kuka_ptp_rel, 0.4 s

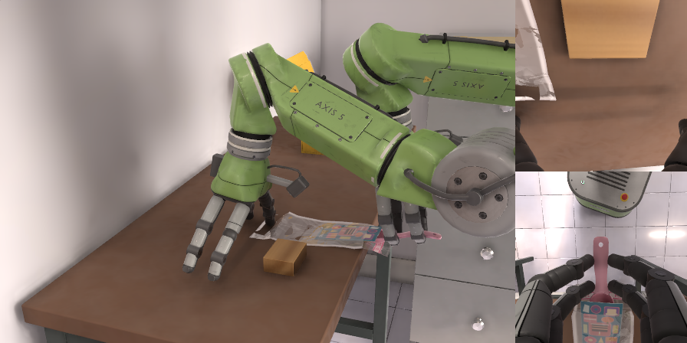R joints -36 15 69 14 58 -141 -19, 455 92 805, -19 -7 -98, -34 94 0, 14, tips 18 -15 146, 18 15 146, -18 16 146, -18 -16 146. L joints 4 29 18 64 39 -129 -31, 643 265 787, 14 13 -98, -33 94 8, 126, tips 18 101 127, 18 -102 129, -18 -101 129, -18 100 130. Torso joints 605. Base. Camera 138 773 1175, 62 -70 -35, -76 -65 -3

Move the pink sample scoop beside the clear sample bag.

R: PTP_REL {A1 0.49, A2 5.14, A3 -5.30, A4 -0.59, A5 -1.15, A6 1.40, A7 -1.60}
R: GRIP(0.0)
L: PTP_REL {A1 0.17, A2 2.06, A3 -1.34, A4 -1.67, A5 -1.58, A6 2.28, A7 -1.50}
L: SET_index({index_x 0.0, index_y -1.0, index_z -0.5})
